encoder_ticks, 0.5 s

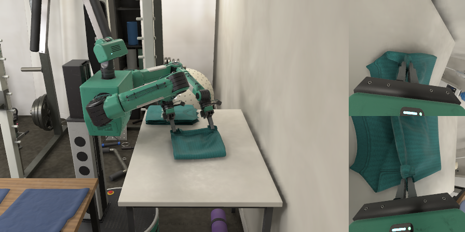R joints 108 -14 -114 104 -81 98 -82, 401 57 857, 28 -56 -78, 15 -78 61, 7. L joints 94 45 -105 105 93 -39 72, 625 102 859, 27 -56 -78, 15 -78 61, 7. Torso joints 534. Base. Camera 563 -1604 1657, -9 92 -39, 100 9 -2
3281,1884,755,3232,1126,3162,1113,7,3112,2560,851,3245,3103,1609,2869,7,534,0,0,2048

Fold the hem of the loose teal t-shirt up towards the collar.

3257,1839,737,3189,1125,3169,1114,5,3086,2592,856,3253,3112,1635,2835,6,534,0,0,2048
